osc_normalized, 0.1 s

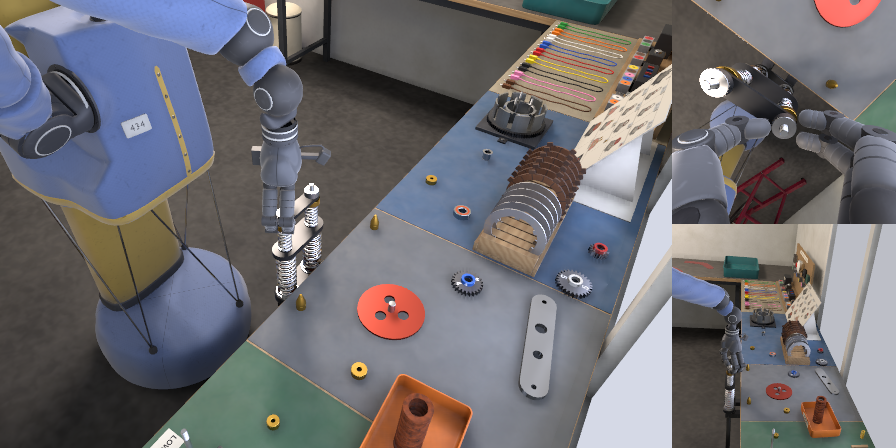R 637 -112 143, -1 0 -100, 51 -86 0, 31, tips 0 -28 159, 15 26 160, -15 27 161. Base. Camera 1088 -664 782, -38 63 -68, 84 54 3

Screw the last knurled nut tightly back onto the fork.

[-0.006, 0.000, 0.000, 0.005, 0.004, 0.286, 0.58, 0.000, 0.000, 0.000, 0.000, 0.000, 0.000, 0.000, 0.000, 0.000, 0.000, 0.000, 0.000]
